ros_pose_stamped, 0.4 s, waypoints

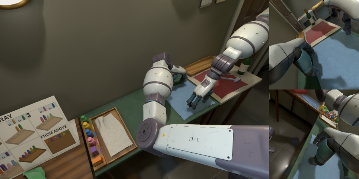R 430 -102 47, -1 2 -100, 25 97 2, 64, tips 22 16 153, 30 100 155, 6 100 155. L 624 -155 50, -1 -2 -100, 26 97 -3, 64, tips 21 -15 153, 30 -100 154, 6 -100 155. Base. Camera 244 478 718, 58 -41 -70, -65 -75 -10
right_pose: {position: {x: 0.4297, y: -0.1018, z: 0.0468}, orientation: {x: -0.125, y: -0.992, z: -0.010, w: 0.005}}
right_gripper: {position: 0.0642}
right_thumb: {thumb_x: 0.0216, thumb_y: 0.0157, thumb_z: 0.1532}
right_index: {index_x: 0.0299, index_y: 0.1002, index_z: 0.1546}
right_middle: {middle_x: 0.0060, middle_y: 0.1004, middle_z: 0.1546}
left_pose: {position: {x: 0.6241, y: -0.1547, z: 0.0499}, orientation: {x: -0.131, y: -0.991, z: 0.013, w: 0.005}}
left_gripper: {position: 0.0644}
left_thumb: {thumb_x: 0.0212, thumb_y: -0.0153, thumb_z: 0.1534}
left_index: {index_x: 0.0300, index_y: -0.0998, index_z: 0.1545}
left_middle: {middle_x: 0.0062, middle_y: -0.1004, middle_z: 0.1549}
base: {forward: 0.0000, left: 0.0000, turn_left: 0.000}

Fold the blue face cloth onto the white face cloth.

right_pose: {position: {x: 0.4295, y: -0.0999, z: 0.0210}, orientation: {x: -0.125, y: -0.992, z: -0.012, w: 0.003}}
right_gripper: {position: 0.0641}
right_thumb: {thumb_x: 0.0218, thumb_y: 0.0152, thumb_z: 0.1534}
right_index: {index_x: 0.0299, index_y: 0.1005, index_z: 0.1545}
right_middle: {middle_x: 0.0053, middle_y: 0.1003, middle_z: 0.1547}
left_pose: {position: {x: 0.6239, y: -0.1567, z: 0.0227}, orientation: {x: -0.131, y: -0.991, z: 0.014, w: 0.002}}
left_thumb: {thumb_x: 0.0211, thumb_y: -0.0149, thumb_z: 0.1535}
left_index: {index_x: 0.0298, index_y: -0.1003, index_z: 0.1548}
left_middle: {middle_x: 0.0062, middle_y: -0.1006, middle_z: 0.1549}
base: {forward: 0.0000, left: -0.0001, turn_left: 0.000}
